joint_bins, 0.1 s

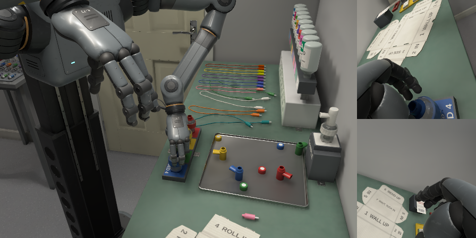R joints 60 98 -34 132 85 -77 56, 516 -254 507, 0 0 -100, 100 0 0, 96, tips 17 -13 122, 29 106 123, 6 107 125, -18 107 121. L joints 65 65 -127 129 -21 -40 101, 333 89 81, -1 0 -100, -75 66 1, 52, tips 17 -12 123, 27 -81 125, 6 -81 124, -13 -40 66. Torso joints 829. Base. Camera 851 -529 729, -53 66 -53, 79 61 -4

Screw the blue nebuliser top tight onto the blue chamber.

128 128 128 128 128 128 128 255 128 128 128 128 128 128 128 128 128 128 128 128 118 117 137 131 142 89 149 139 128 128 128 128 128 128 128 128 128 128 128 128 128 128 128 128
